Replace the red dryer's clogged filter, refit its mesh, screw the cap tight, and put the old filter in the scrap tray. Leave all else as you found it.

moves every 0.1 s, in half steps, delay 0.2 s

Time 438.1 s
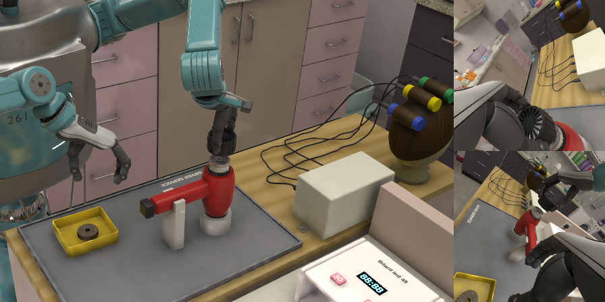C533 R447674479500600500599500513059t515510624i521584626m504584625e373619422 L506665500500600500476500403049t515486624i521421625m503422625e488600543

L500504500500500500500
L500500500500500500500
hold
L498506499
L498516499
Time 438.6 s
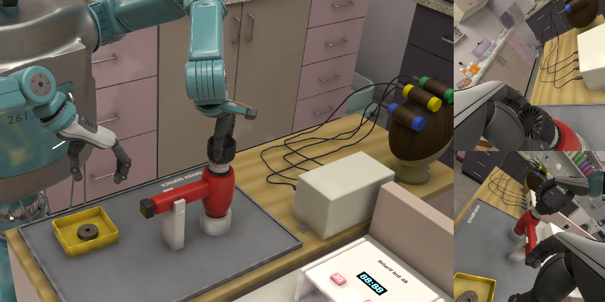C533 R447674479500600500599500513059t515510624i521584626m504584625e373619422 L506667500500600500478500402049t515486624i521421625m503422625e488601543

L498524499
L498526499
L500526500
L500526500
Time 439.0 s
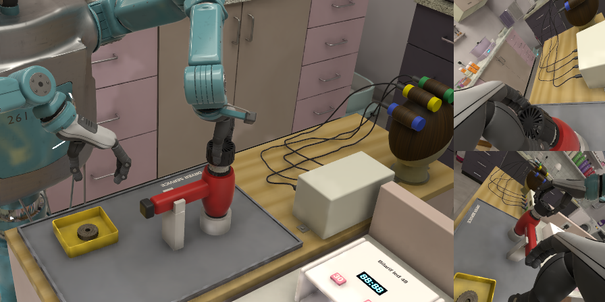C533 R447674479500600500599500513059t515510624i521584626m504584625e373619422 L505671500500600500478500402049t515486624i521421625m503422625e489603542

L500520500500506500500t503460488m501515496
L500508500500520500500
L500502500500538500500
L500500500500558500500
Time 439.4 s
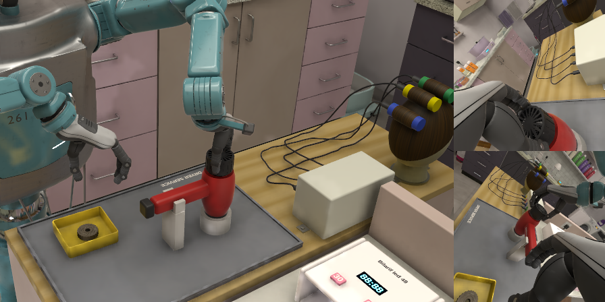C533 R447674479500600500599500513059t515510624i521584626m504584625e373619422 L505675500500600500475500403049t515486624i521421625m504422625e490604542

L500500500500578500500e503468534
L500500500500594500500
L500502500501604503500
L500502500501606503500e535498578
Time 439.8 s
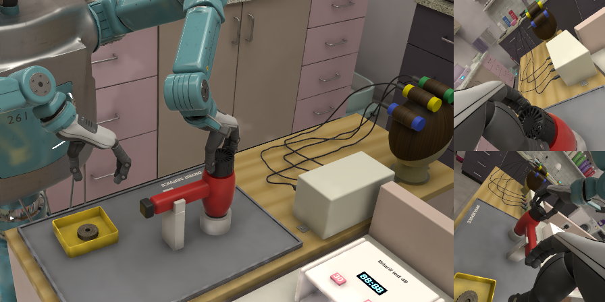C533 R447674479500600500599500513059t515510624i521584626m504584625e373619422 L505675500500600500433500426049t515486624i521422625m504422625e491599549

L500502500500606500500
L500502500500606500500
L498502499500606500500e537528602
L498502499500608500500
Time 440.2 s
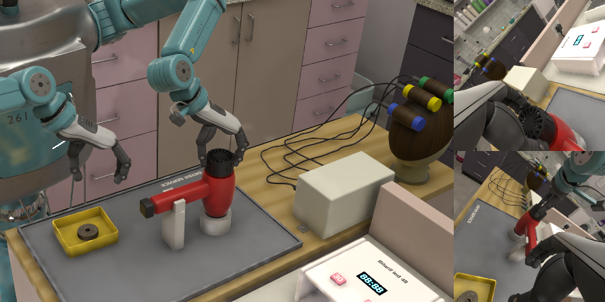C533 R447674479500600500599500513059t515510624i521584626m504584625e373619422 L505675500500600500400500496049t514486624i521421625m504422625e498599567

L500502500500606500500
L500502500500604500500
L498502499500598500500
L500502500500588500500e502520542
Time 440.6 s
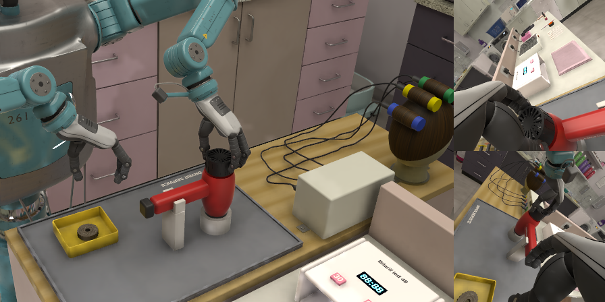C533 R447674480500600500599500513059t515510624i521584626m504584625e373619422 L505675500500600500427500568049t514486624i521422625m504422625e503607588

L501502498500580500500
L499502497500576500500e512544514
L499502497500576500500e520570504
L498502499500580500500e518574488
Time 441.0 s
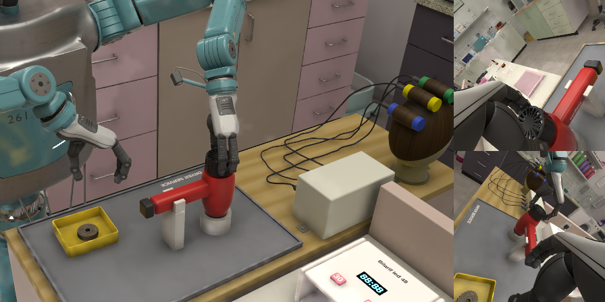C533 R446674479500600500599500513059t515510624i521584626m504584625e373619422 L505675500500600500482500598049t514486624i521422625m504422625e505614595

L498502499501588498500e517562466
L498502499501596498500
L500502500500604500500
L500502500500608500500
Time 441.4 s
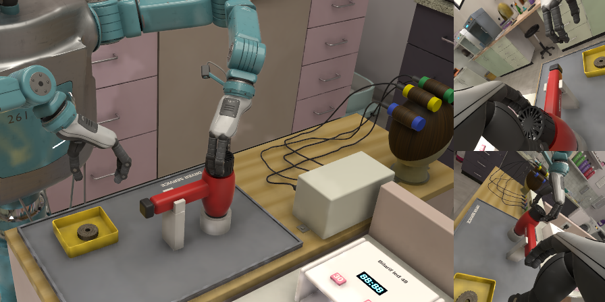C533 R447674480500600500599500513059t515510624i521584626m504584625e373619422 L505676500500600500541500591049t514486624i521422625m504423625e508627589

L498502499501608498500e497510399
L498502499503610499500
L498502499503610499500e478492387
L498502499503610499500
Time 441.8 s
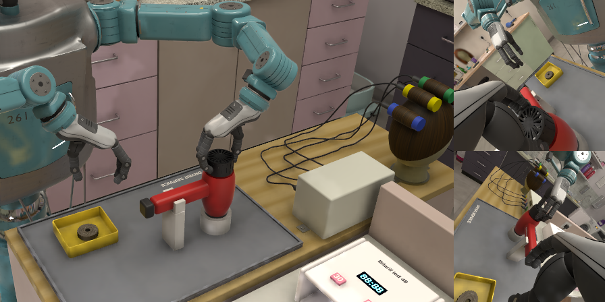C533 R447674480500600500599500513059t515510624i521584626m504584625e373619422 L505676500500600499593500536049t514486624i521422625m504423625e508630569

L500502500502608496500e466484401
L500502500502608496500e462466415
L500500500502602496500e461448433
L501500498503594497500e461448449
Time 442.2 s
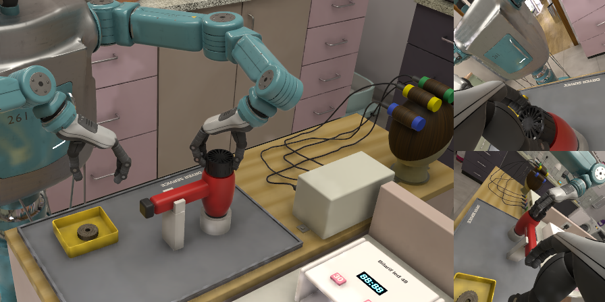C533 R447674479500600500599500513059t515510624i521584626m504584625e373619422 L505676500499600499591500458049t515486624i521422625m504423625e501626549

L501500498503578497500e470462468
L500500500502560496500
L500500500501536498500
L501500498501516498500e493488497
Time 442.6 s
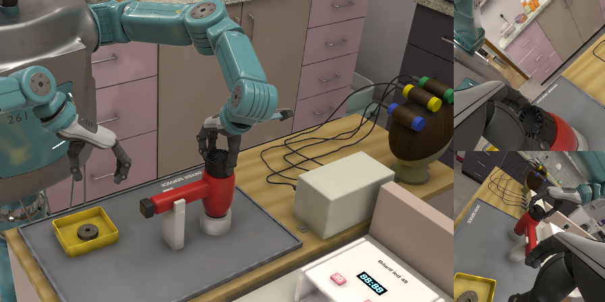C533 R447674479500600500599500513059t515510624i521584626m504584625e373619422 L505676500499600500549500413049t516486624i521422625m504423625e495618542

hold
hold
Lt501464491i499525494m501512497
L503500499501498498500t500483498i499512499m501506499
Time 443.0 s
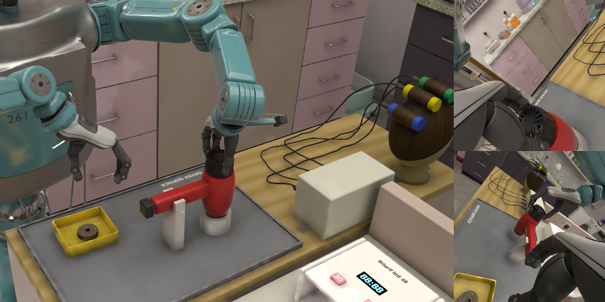C533 R447674479500600500599500513059t515510624i521584626m504584625e373619422 L505676500499600500538500408049t516486624i521422625m504423625e495617541

Lt500501500i500499500m499500500
L500500500501498498500m500499500
L500500500499488497500t500501500i500498500m500498500
L500500500499474497500t500501500i500498500m500498500
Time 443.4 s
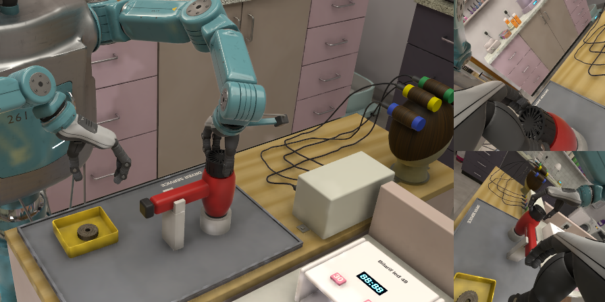C533 R447674479500600500599500513059t515510624i521584626m504584625e373619422 L505676500499600500540501408053t515488625i521420626m504421625e495617541

L502500501501454498500t500503500i500497500m500497500
L502500501501434498500t501509499i500491499m500491499
L502500501500414500500t500509500i500490500m500489500e521508533
L500500500499400502500t500505500i500493500m500493500
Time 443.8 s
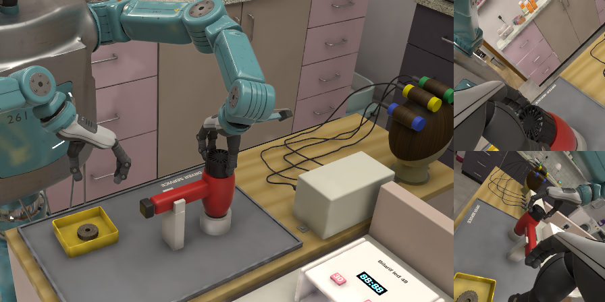C533 R447674479500600500599500513059t515510624i521584626m504584625e373619422 L505676500500600500567500426060t515491625i521416626m504417625e497619544

L500500500500394500500i500499500m500498500
L500500500500394500500t500499500
L499500502500394500500t500499500e534508604
L499500502498394499500
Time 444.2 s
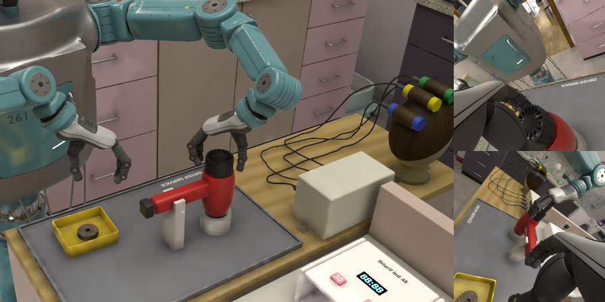C533 R447674479500600500599500513059t515510624i521584626m504584625e373619422 L505676500500600501600500493071t515497624i521410625m504410625e503620558

L502500501498394499500e514488610
L500498500497394501500
Re500500500 L499500502498394499500e493470593
L499500502498396499500
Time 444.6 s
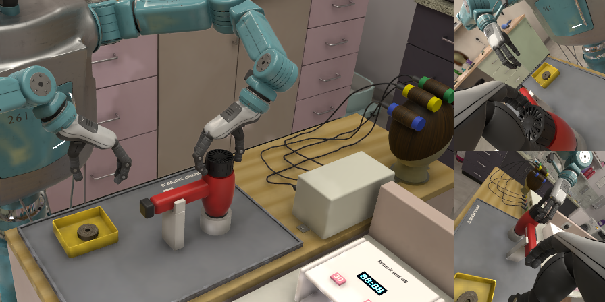C533 R447674479500600500599500513059t515510624i521584626m504584625e373619422 L505676500500600501575499566071t515496624i521411625m504410625e507618580

L500498500497406501500e480450552
L498500499497418501500
L498500499500426500500
L500498500500434500500
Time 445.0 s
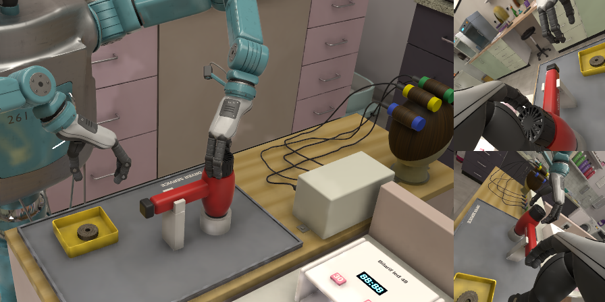C533 R447674479500600500599500513059t515510624i521584626m504584625e373619422 L505676500500600500515500599071t515496624i521411625m504410625e503608591

L500498500500442500500e471440481
L500500500499446502500e484470487
L501500498497448501500e499496493
L501500498498454499500e508512497
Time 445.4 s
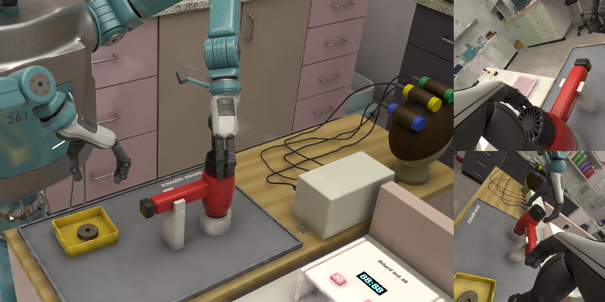C533 R447674479500600500599500513059t515510624i521584626m504584625e373619422 L505676500500600501471499596071t515496624i521411625m504410625e497596588

L503498499498472499500
hold
hold
Li500501500
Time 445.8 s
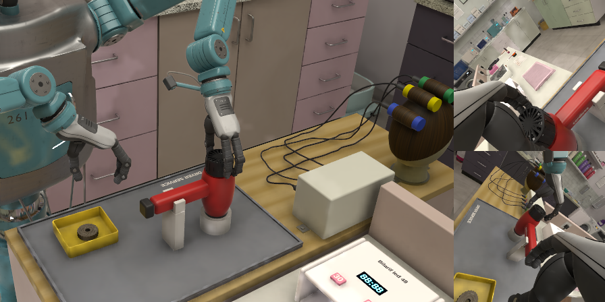C533 R447674479500600500599500513059t515510624i521584626m504584625e373619422 L505676500500600499452501587071t515496624i521411625m504410625e498597588

Lt500494500i500507500m500506500
Lt500489500i500512500m500512500
Lt500488500i500512500m500512500
Lt500489500i500512500m500512500
Lt500501500i500501500m500501500
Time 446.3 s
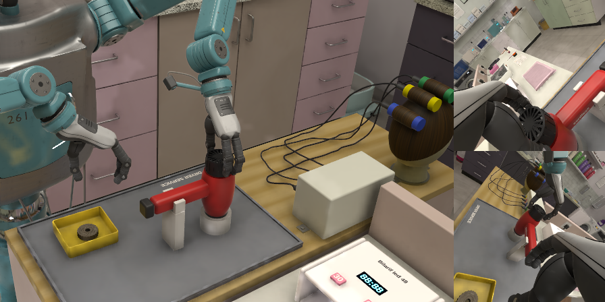C533 R447674479500600500599500513059t515510624i521584626m504584625e373619422 L505676500500600499452501587053t515489625i521420625m504420625e498597588

Lt501485498i499509499m500502499
Lt502469494i499518497m500506498
Lt503460489i499524494m501511497
L498500499500512500500i499525494e507514509
L498502499502530501500t504460488i499529492m501515496e517534522
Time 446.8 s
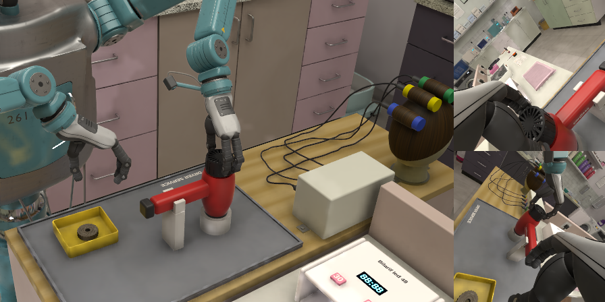C533 R447674479500600500599500513059t515510624i521584626m504584625e373619422 L505676500500600499452501588050t515487624i521421626m504422625e498597588

L498502499502550501500e524556530
L498502499500562500500e527572529
L498502499500570500500i499528493e527582518
L498502499500578500500e527586503
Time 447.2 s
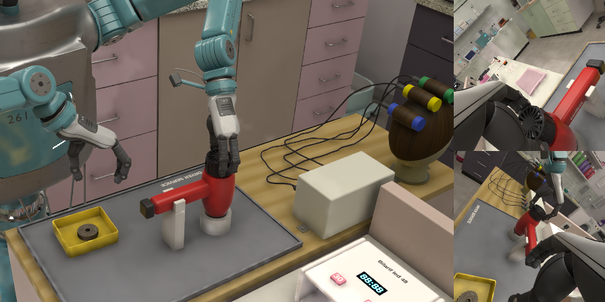C533 R447674480500600500599500513059t515510624i521584626m504584625e373619422 L505676500500600500476500597049t514486624i522422625m504422625e503608593

L498502499500582500500e521580485
L500502500500590500500
L500502500503602499500
L500502500501610498500
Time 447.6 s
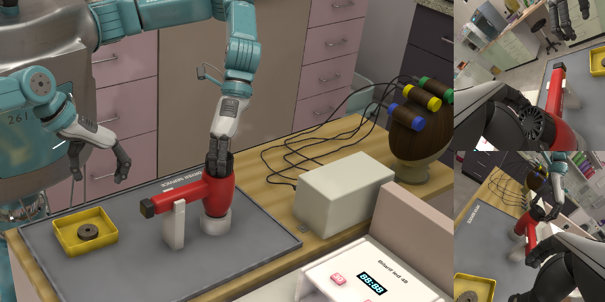C533 R447674479500600500599500513059t515510624i521584626m504584625e373619422 L505676500500600500532500595049t514486624i522422625m504423625e507624591

L498502499500612500500
L500502500500612500500
L500502500501612498500e482496384
L500502500501606498500
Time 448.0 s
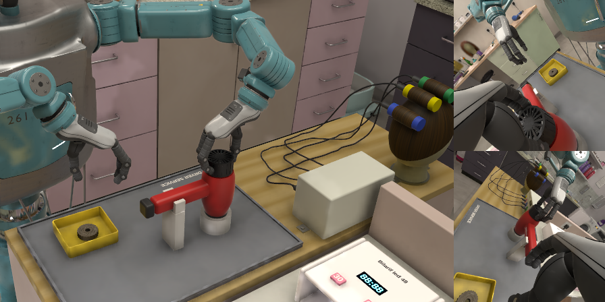C533 R447674479500600500599500513059t515510624i521584626m504584625e373619422 L505676500499600499590501543049t515486624i522422625m504423625e508629571

L500500500502596496500
L500500500502582496500t505460488e474492428
L500500500502568496500
L502500501502556496500e480480461
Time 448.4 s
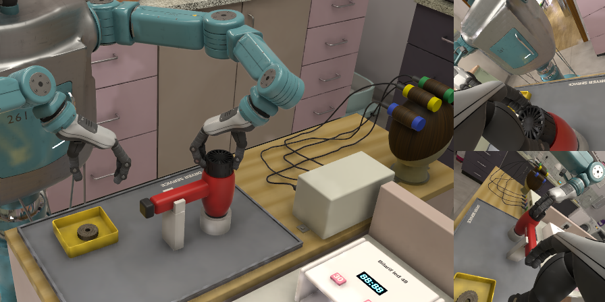C533 R447674479500600500599500513059t515510624i521584626m504584625e373619422 L505676500499600499595501470049t516486625i522422625m504423625e503628552

L504500502501546498500e482474471
L504500502501532498500t498459488m500511497e486474481
hold
Lt496459488
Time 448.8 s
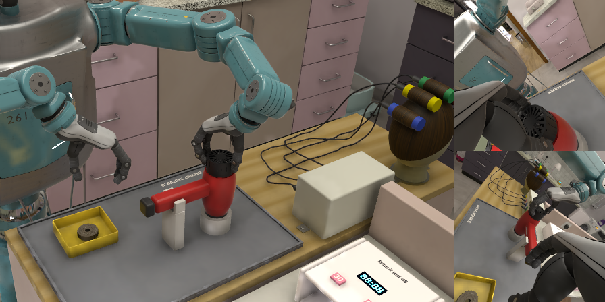C533 R447674479500600500599500513059t515510624i521584626m504584625e373619422 L505676500499600500578501437048t521487625i521422625m504425625e499624546

hold
Lt495459488
L500500500500512500500
L500500500500528500500t494459488e488482488
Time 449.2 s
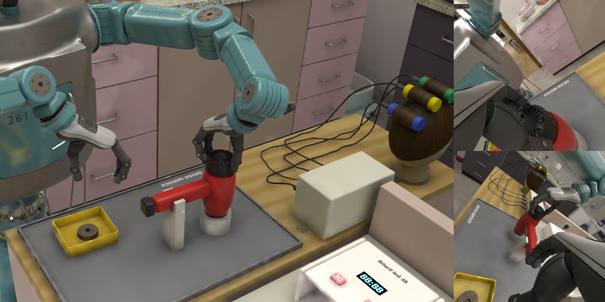C533 R447674479500600500599500513059t515510624i521584626m504584625e373619422 L505676500500600500576500435048t521486625i521422625m503425625e499623545

L500500500500530500500
Lt491460488m502510498
hold
Lt488460487
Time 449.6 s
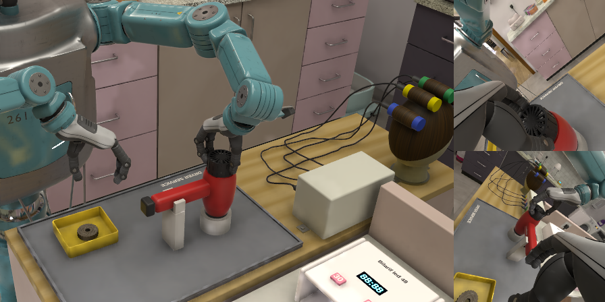C533 R446674479500600500599500513059t515510624i521584626m504584625e373619422 L505676499499600500566501425047t523486625i520422625m502426625e497621543

L501500503499506497500
Lt487460487
hold
Lt486460487
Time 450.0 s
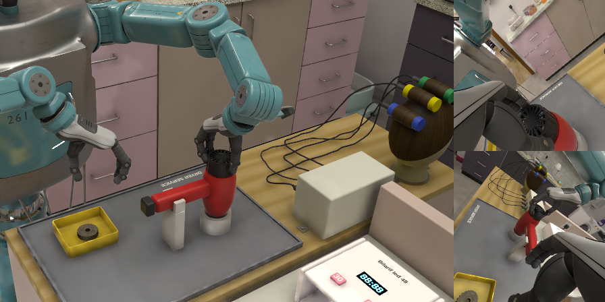C533 R447674479500600500599500513059t515510624i521584626m504584625e373619422 L505676500500600500566500425047t522486625i520422625m503426625e497621543

L501500503500504500500t495480497i501515498m501505499
L501500503500502500500t501500500i500501500m500501500
L501502503500502500500t501501500i500499500m500499500
Lt500501500i500498500m500498500
Lt499501500i500498500m500497500
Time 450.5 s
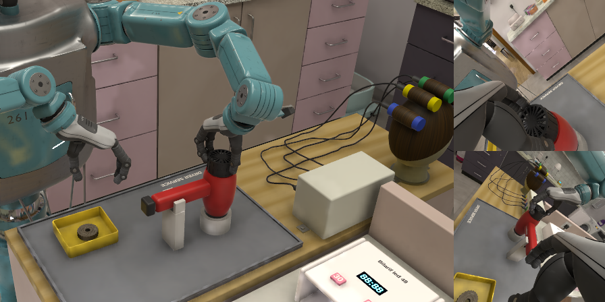C533 R447674479500600500599500513059t515510624i521584626m504584625e373619422 L505676500499600500567501426051t523489625i520420626m503425625e497621544

Lt500502500i500498500m500497500
L500494500501498498500t497507500i501492500m501491500
L500484500500492500500t495510500i501487500m501484500
L500470500498484499500t494511500i501486500m502481500e500478506
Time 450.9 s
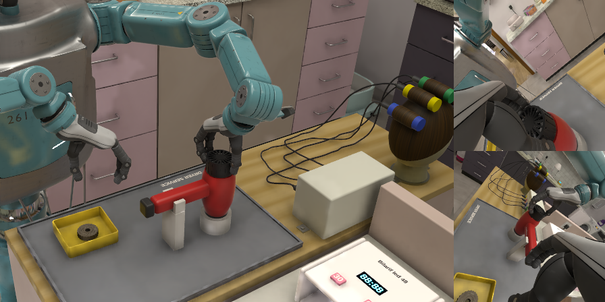C533 R447674479500600500599500513059t515510624i521584626m504584625e373619422 L505676500500600501567500426057t522491625i520417626m503420625e497621544

L500456500498476499500i501492500m501489500e497466507
L500444500500470500500t497503500i501499500m501497500e493462506
L500438500500468500500e492460508
L500440500500468500500e494464508
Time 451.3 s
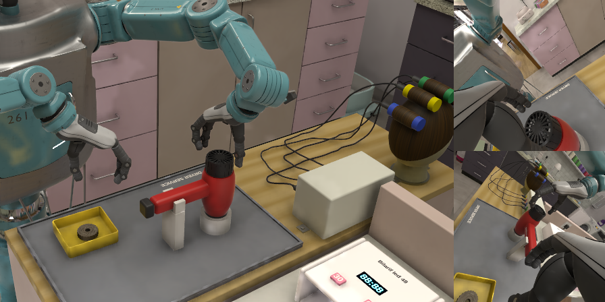C533 R447674479500600500599500513059t515510624i521584626m504584625e373619422 L505667500500600500578500438082t517502625i521404626m504404625e496615545

L500442500499470502500m500501500e492468508
L500452500499474502500e491470507
L500468500500482500500
L500480500500490500500
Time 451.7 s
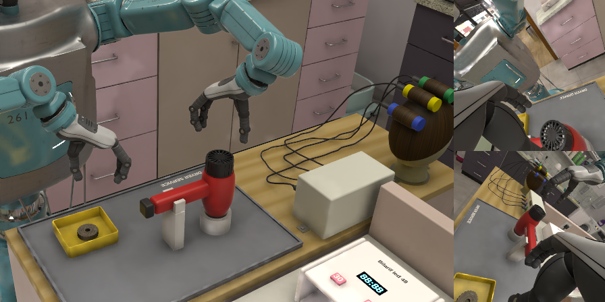C533 R447674479500600500599500513059t515510624i521584626m504584625e373619422 L505655500500600500590500456081t516501625i521406626m504405625e495608547

L500492500
hold
hold
hold
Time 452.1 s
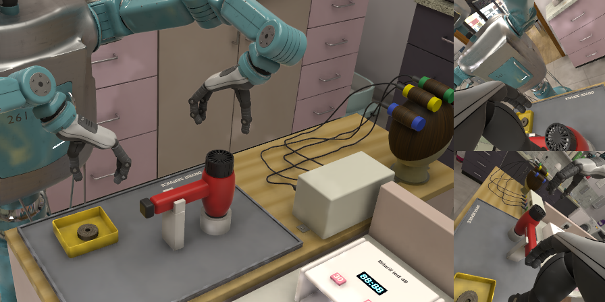C533 R447674479500600500599500513059t515510624i521584626m504584625e373619422 L505652500500600500592500460081t516501625i521406626m504405625e494606548

hold
hold
hold
hold
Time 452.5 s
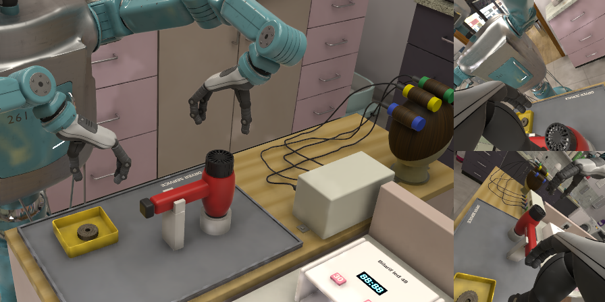C533 R447674479500600500599500513059t515510624i521584626m504584625e373619422 L505652500500600500592500460081t516501625i521406626m504405625e494607548

hold
hold
hold
hold
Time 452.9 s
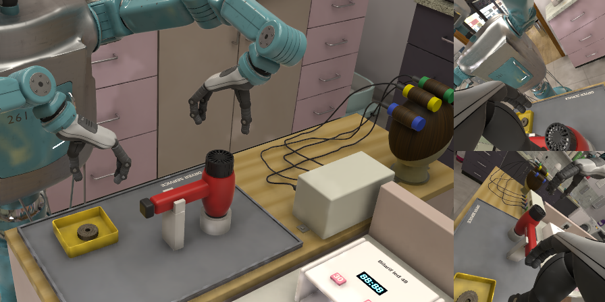C533 R447674479500600500599500513059t515510624i521584626m504584625e373619422 L505653500500600500592500460081t516501625i521406626m504405625e494607547

done
